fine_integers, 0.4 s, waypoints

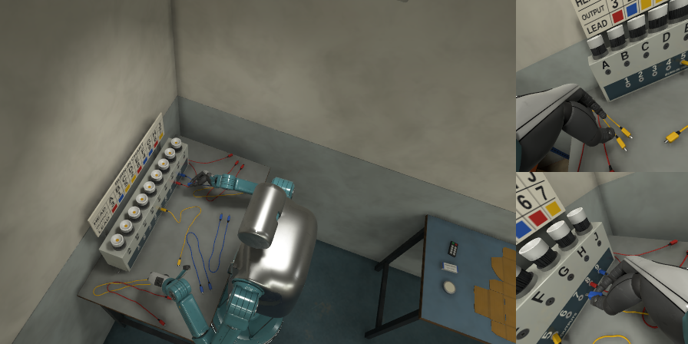R 481 -289 153, 70 47 -54, 34 -88 -34, 1, tips 16 35 124, 16 56 125, 7 45 63. L 416 186 135, 9 -31 -95, -99 -15 -5, 12, tips 15 -28 124, 15 -66 125, 6 -44 74. Base. Camera 76 561 1726, 6 -55 -83, -94 -31 14
48072,-28880,15289,-24004,-2228,-11550,65,1564,3480,12376,1608,5633,12474,666,4457,6320,41605,18560,13542,22154,-19248,4145,1200,1497,-2776,12410,1515,-6593,12532,628,-4359,7414,0,0,0

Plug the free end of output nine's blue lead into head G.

53020,-29068,14867,-24293,2591,-12799,14,1978,6077,11307,2116,3145,11258,658,4406,6337,41578,18582,13532,22145,-19245,4157,1198,1483,-2771,12410,1456,-6603,12558,622,-4350,7413,3,-5,0
